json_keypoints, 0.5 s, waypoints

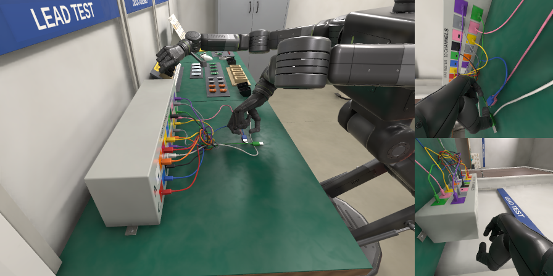R 736 -249 163, 78 27 -57, -4 93 38, 6, tips 17 32 106, 18 62 108, 6 43 74, -10 40 66, -21 39 59. L 428 20 25, -2 57 -82, -100 -4 0, 15, tips 17 -26 106, 17 -68 108, 7 -43 74, -10 -40 66, -22 -39 60. Base. Camera 572 622 431, -2 -83 -56, -100 4 -2
{"right": {"points": [642.5, -280.8, 231.0, 736.3, -260.8, 157.7, 735.2, -236.5, 167.6], "thumb": [17.2, 31.5, 106.4], "index": [17.8, 62.3, 107.8], "middle": [6.0, 43.3, 73.9], "ring": [-9.6, 40.2, 66.2], "little": [-21.4, 38.7, 59.3]}, "left": {"points": [429.9, -48.6, 123.6, 410.2, 19.6, 25.3, 445.1, 20.9, 25.4], "thumb": [16.7, -25.7, 106.3], "index": [17.1, -68.0, 108.0], "middle": [6.6, -43.2, 73.9], "ring": [-9.9, -39.8, 66.1], "little": [-21.5, -39.2, 59.6]}, "base": [0.0, 0.0, 0.000]}

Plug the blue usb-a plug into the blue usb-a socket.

{"right": {"points": [643.1, -281.6, 229.9, 737.1, -261.0, 157.1, 735.8, -236.8, 166.9], "thumb": [17.4, 30.9, 106.5], "index": [17.9, 62.5, 107.5], "middle": [5.7, 43.3, 73.5], "ring": [-9.6, 40.3, 66.3], "little": [-20.9, 38.8, 58.9]}, "left": {"points": [430.2, -48.8, 130.9, 409.2, 19.4, 32.6, 446.6, 20.9, 32.8], "thumb": [17.7, -23.7, 110.3], "index": [16.1, -72.0, 113.0], "middle": [6.6, -43.2, 74.1], "ring": [-10.0, -39.7, 66.1], "little": [-21.3, -39.2, 59.6]}, "base": [0.1, 0.0, 0.000]}
